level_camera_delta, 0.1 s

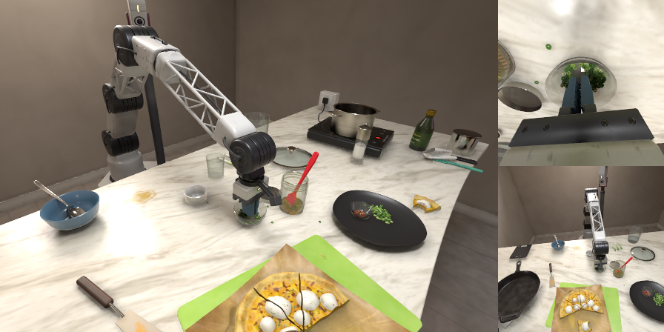R 17 470 578, 0 100 0, -67 0 -74, 5. Camera 508, 1 49 87, 100 -3 0

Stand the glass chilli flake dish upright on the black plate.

R500502500501500500502
